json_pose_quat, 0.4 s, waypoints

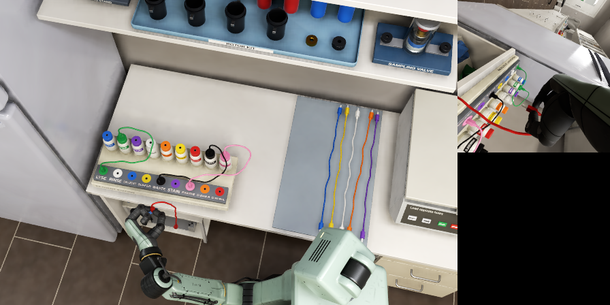R 320 501 976, 92 -30 -23, 31 95 -3, 0, tips 23 43 128, 25 69 130, 8 54 76, -14 52 68. Base. Camera -177 210 2530, 41 4 -91, 6 -100 -2
{"arm": {"position": [0.320, 0.501, 0.976], "rotation": [0.610, 0.113, 0.777, -0.106], "gripper": 0.000, "thumb": [0.023, 0.043, 0.128], "index": [0.025, 0.069, 0.130], "middle": [0.008, 0.054, 0.076], "ring": [-0.014, 0.052, 0.068]}, "base": [0.000, 0.000, 0.000]}

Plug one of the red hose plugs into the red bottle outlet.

{"arm": {"position": [0.446, 0.431, 0.988], "rotation": [0.607, 0.108, 0.781, -0.099], "thumb": [0.025, 0.065, 0.115], "index": [0.030, 0.045, 0.113]}}
